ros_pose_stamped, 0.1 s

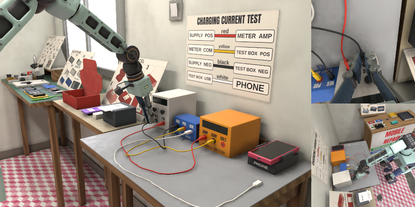R 667 172 810, 35 2 -94, -7 100 -1, 10. Base. Camera 47 -700 1152, 58 77 -25, 80 -60 -1
pose: {position: {x: 0.6670, y: 0.1715, z: 0.8100}, orientation: {x: -0.036, y: 0.984, z: 0.002, w: 0.177}}
gripper: {position: 0.0100}
base: {forward: 0.0000, left: 0.0000, turn_left: 0.000}

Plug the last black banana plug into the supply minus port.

pose: {position: {x: 0.6770, y: 0.1715, z: 0.8100}, orientation: {x: -0.036, y: 0.983, z: 0.003, w: 0.183}}
gripper: {position: 0.0063}
